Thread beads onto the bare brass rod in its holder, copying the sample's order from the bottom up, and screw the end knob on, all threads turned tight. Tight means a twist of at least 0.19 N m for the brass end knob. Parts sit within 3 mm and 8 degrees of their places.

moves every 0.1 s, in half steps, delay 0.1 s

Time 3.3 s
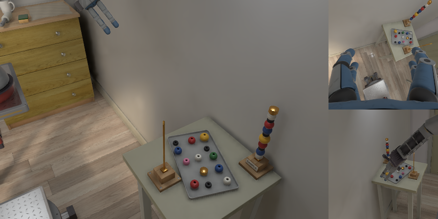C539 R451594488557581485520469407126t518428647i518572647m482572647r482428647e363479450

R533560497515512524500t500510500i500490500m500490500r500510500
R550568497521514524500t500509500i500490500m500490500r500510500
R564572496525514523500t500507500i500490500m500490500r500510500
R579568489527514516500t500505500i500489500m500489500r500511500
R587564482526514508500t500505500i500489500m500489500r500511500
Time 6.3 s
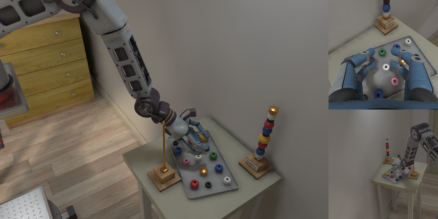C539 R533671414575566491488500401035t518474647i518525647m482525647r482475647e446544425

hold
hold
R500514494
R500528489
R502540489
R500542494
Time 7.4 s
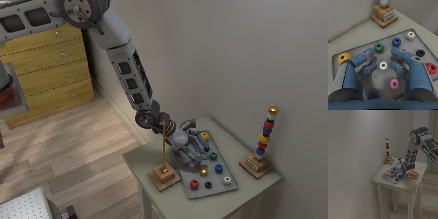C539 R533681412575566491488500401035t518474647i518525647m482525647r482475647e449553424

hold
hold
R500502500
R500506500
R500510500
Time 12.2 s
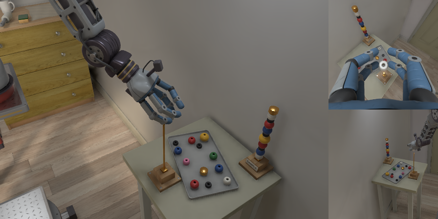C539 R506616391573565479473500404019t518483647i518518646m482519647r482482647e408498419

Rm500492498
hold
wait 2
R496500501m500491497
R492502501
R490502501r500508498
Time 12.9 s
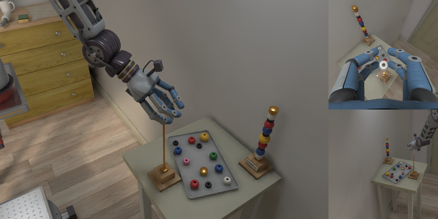C539 R506616391573565479473500404019t518483647i518518646m482519647r482482647e408498419

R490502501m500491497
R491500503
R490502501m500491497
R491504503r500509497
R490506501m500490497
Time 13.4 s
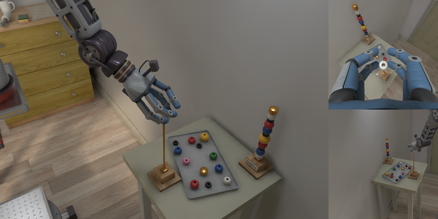C539 R503616392573565479473500404019t518483647i518518646m482518647r482482647e407497420

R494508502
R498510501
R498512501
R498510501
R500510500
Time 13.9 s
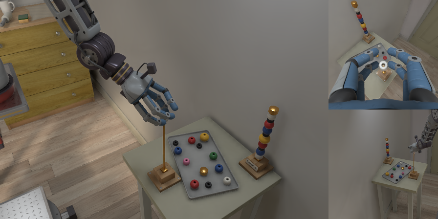C539 R502619392573565479473500404019t518483647i518518646m482518647r482482647e408498419

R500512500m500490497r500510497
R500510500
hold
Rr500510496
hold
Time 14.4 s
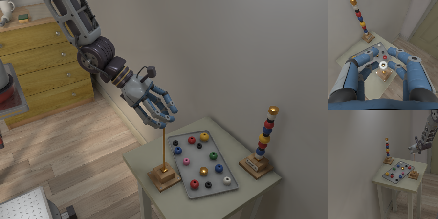C539 R502621392573565479473500404019t518483647i518518646m482518647r482482647e410499419

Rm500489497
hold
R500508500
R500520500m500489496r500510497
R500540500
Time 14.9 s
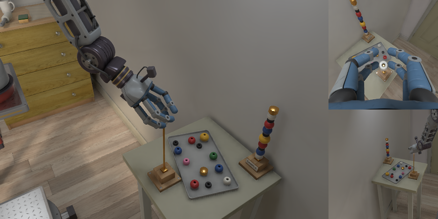C539 R502621392573565479473500404019t518483647i518518646m482518647r482482646e410499419

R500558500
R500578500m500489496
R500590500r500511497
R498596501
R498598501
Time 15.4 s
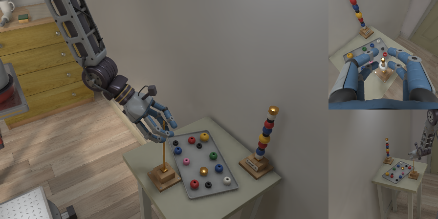C539 R502638392573566480473500404019t518483647i518518646m482518647r482482647e421510415

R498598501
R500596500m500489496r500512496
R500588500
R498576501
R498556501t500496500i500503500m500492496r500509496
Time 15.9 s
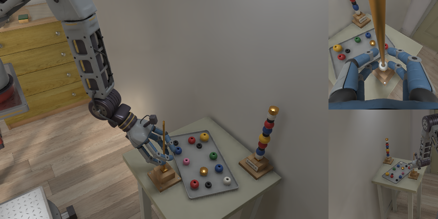C539 R502662392573565480473500404019t518483647i518518646m482518647r482482647e436530411

R498536501t500493500i500506501m500497497r500505497
R500520500i500506500m500497497r500503497
Rm500498498r500502497
Rm500498498r500501498
Rm500499499r500500499
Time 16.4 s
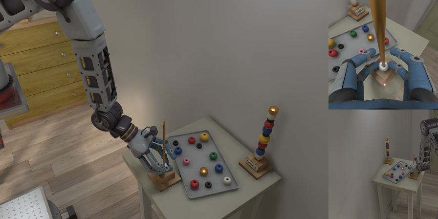C539 R502672392573565479473500404031t518476647i518523647m482519645r482481645e440538410

Rm500500499
Rm500501500r500499500
Rm500501501r500499501
Rm500502501r500498501
R490496501t500497500i500503500m500506502r500493502
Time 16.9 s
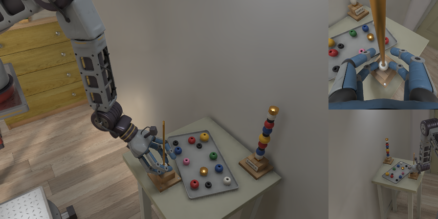C539 R502671392573565479473500404032t518476647i518524646m482521645r482480645e440538410

R475492507t500496500i500504500m500506501
R456488514500494500500t500497500i500503500m500505501
R436490523499486498500
R437494533499480496500
R459498545501474496500
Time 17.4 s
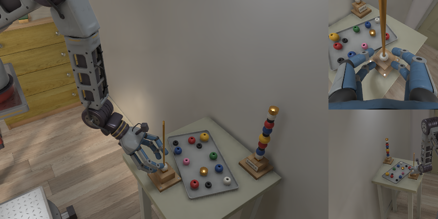C539 R493670395574565483477500403039t518472647i518527647m482527647r482473647e439535409

R492500554501468497500
R523496560500464500500
R548496564501462502500
R563494556501460502500
R568496548501462502500
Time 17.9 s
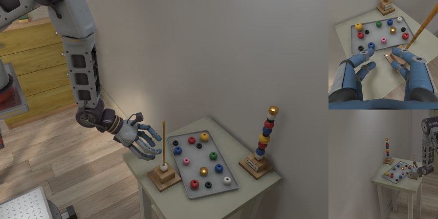C539 R493669410577564504505500400039t518472647i518527647m482527647r482473647e439535410

R572496540501462502500
R569502533501464502500
R561508523501466502500
R548516517501472502500
R531524510500482500500
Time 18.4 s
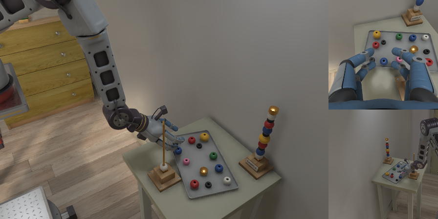C539 R510669420570565528537500407039t518472647i518527647m482527647r482473647e440538410

R515522505500492500500
R503516503
hold
R500502500
hold
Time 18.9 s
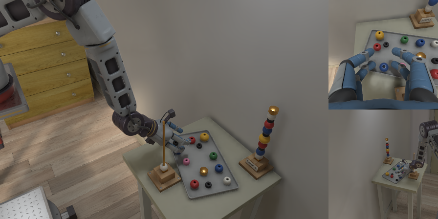C539 R515673422567566534545500411039t518472647i518527647m482527647r482473647e443543410

hold
R500512500
R499526498
R499536498
R499534498
R498530501
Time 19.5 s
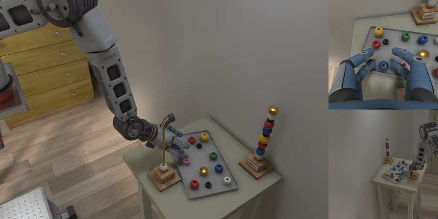C539 R514679421567566534545500411039t518472647i518527647m482527647r482473647e444547409

R500522500t500502500i500498500m500498500r500502500
R500514500t500505500i500495500m500495500r500505500
R500506500t500505500m500495500r500505500
Rt500505500i500495500m500495500r500505500
Rt500502499i500498499m500498499r500502499
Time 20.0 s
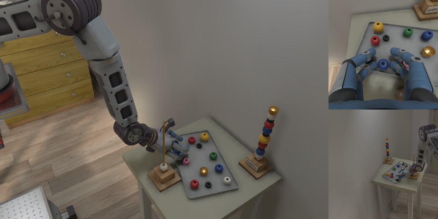C539 R514683421567566534545500411030t518477647i518523647m482523647r482477647e446552409

Rt500505498i500493498m500492498r500508498
Rt500506498i500492498m500491497r500509497
hold
Rt500502500
R500498500
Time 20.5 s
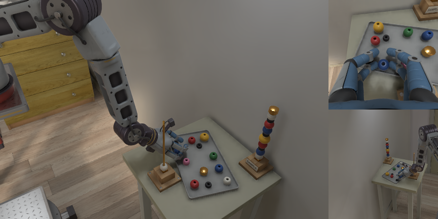C539 R514683421567566534545500411015t518484645i518515645m482521646r482480646e446552409

R500486500t500496502i500505502m500499501r500501501
R501470497500502500500
R504442494500510500500
R509418490500518500500m500497500
R512400485500526500500r500503499
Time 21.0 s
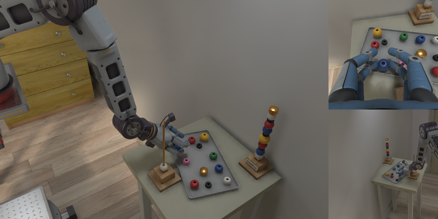C539 R515674420569566531541500409022t518481647i518519646m482522647r482479647e444546409

R514396480499530503500m500497499
R516392479498532501500m500496499
R518392479500532500500r500503499
R515394478500530500500m500496498r500504499
R513396472500528500500
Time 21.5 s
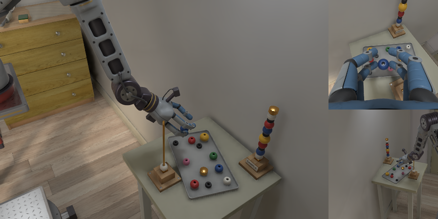C539 R519647415574566511515500401023t518480647i518519646m482521647r482479647e433523417

R506400462500528500500m500496498
R495404451498530501500r500505499
R480416439498532501500
R469430430499532498500m500495499r500505498
R457450428499530498500r500505498
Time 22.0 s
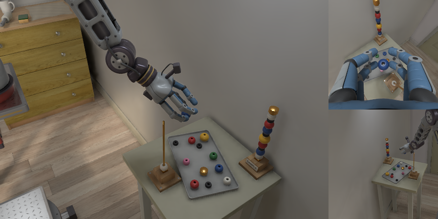C539 R517622402575566491488500401023t518480647i518519646m482521647r482479647e418506421

R450466437500524500500
R456484460498516501500r500505499
R465496480498508501500m500494499
R482502496500504500500r500506499
R493502498
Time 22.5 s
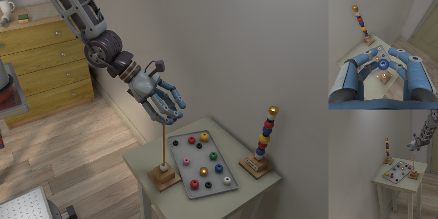C539 R506616391573566480473500404023t518480647i518519646m482521647r482479647e409498419

Rm500494498r500506498
Rm500493498r500506498
hold
Rr500507498
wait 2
R498500501m500493498
R492500503m500492497
R489500504
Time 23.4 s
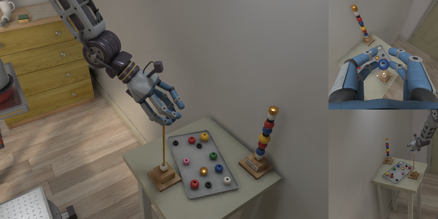C539 R506616391573566479473500404023t518480647i518519646m482521647r482479647e409498419

R488502502
R490502501r500508497
R490500501
R489500504
R489502504m500492498
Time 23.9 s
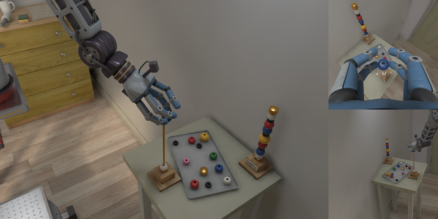C539 R503617391573565479473500404023t518480647i518519646m482520646r482480646e408497419

R491506503r500508498
R494508502
R496510501m500491498
R498512501r500509498
R500512500
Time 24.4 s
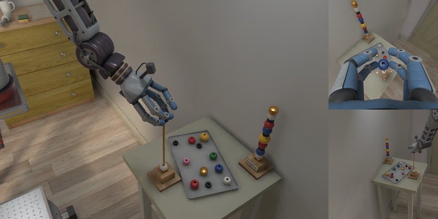C539 R501618392573565479473500404023t518480647i518519646m482520647r482479647e408497420

R500512500m500491497
R500508500r500509497
hold
hold
hold
R500514500r500510497
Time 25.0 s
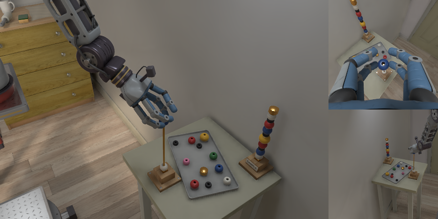C539 R501621392573566479473500404023t518480647i518519646m482520647r482480647e409499419

R500528500
R500546500m500490497
R498560501
R500578500
R500586500
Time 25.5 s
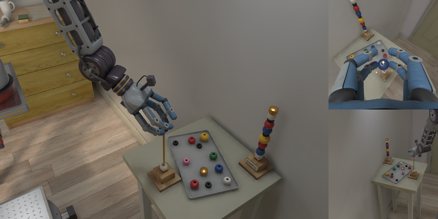C539 R501629392573566479473500404023t518480647i518519646m482520647r482480647e416504417

R499590498
R498590501m500490496
R498590501
R498586501
R500574500r500511497
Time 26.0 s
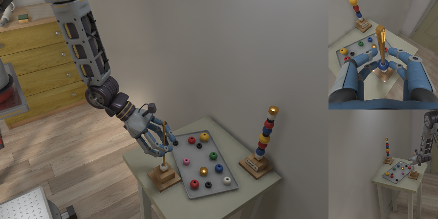C539 R501652392573566479473500404023t518480647i518519646m482520646r482480647e431521413

R500558500t500498500i500502500m500492497r500509497
R500540500t500495500i500506500m500496497r500505497
R500524500t500494500i500507500m500498498r500503497
R500512500i500505500m500498498r500501497
Rm500499499r500500498
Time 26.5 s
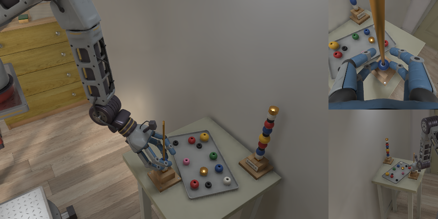C539 R501666392573565479473500404032t518476647i518524646m482521645r482479646e438533411

Rm500500499r500500499
Rm500501500r500499500
R496498501t500498500i500501500m500503501r500497501
R480494505i500502500m500504501r500496501
R463490509499496498500m500505501r500495502
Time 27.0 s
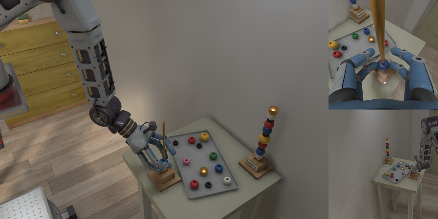C539 R501667392573566479473500404037t518474647i518526647m482523645r482477645e438533411

R443492518498490494500m500504501
R434498528497484491500r500497501
R450504539498478488500
R479508548500472489500t500502500i500498500m500499500r500501500
R515510560501466491500i500499500
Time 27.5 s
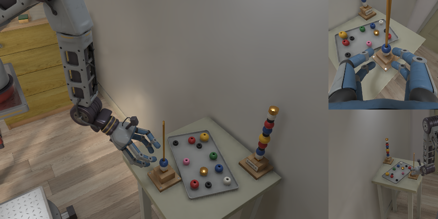C539 R488666398578561486483500401040t518472647i518528647m482528646r482472646e437533408

R544508569500462494500t500504499i500494499m500494499r500506499
R562506573500460494500t500501500i500499500m500499500r500501500
R567504574501460496500
R566504572502462495500t500504499i500496499m500496499r500504499
R560502568502462495500t500501500i500499500m500499500r500501500
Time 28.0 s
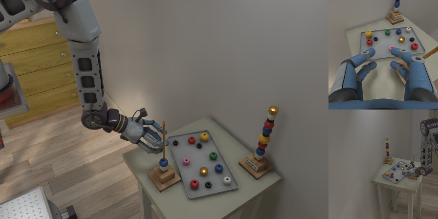C539 R499667416582556513516500401034t518475647i518525646m482525646r482475646e441538411

R549508561502464495500t500501500i500498500m500498500r500502500
R540514554502468495500t500504499i500493499m500494499r500506499
R526524537502478495500t500501500i500499500m500500501r500500501
R513526519503488497500t500499501i500502501
R505520509r500497501
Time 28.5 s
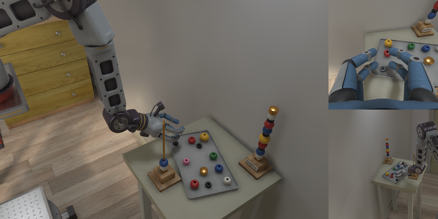C539 R511670432577552536543499410025t518479646i518520646m482520646r482480646e445545414

R503510501500498500500
hold
hold
hold
R499514498
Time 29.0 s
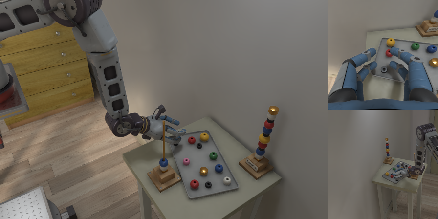C539 R512673433576552539545500411031t518477647i518523647m482523647r482477647e446548414

R499526498
R499538496
R499538498
R499532498
R500522500t500503500i500498500m500498500r500502500
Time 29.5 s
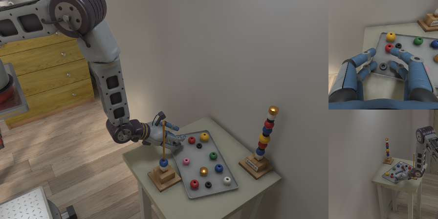C539 R512681432576552539545500411031t518477647i518523647m482523647r482477647e448555413

R500514500t500506500i500494500m500495500r500505500
R500508500m500495500r500505500
Rt500502499i500497499m500497499r500503499
R500502500t500505498i500494498m500494498r500506498
Rt500501500i500499500m500498500r500502500
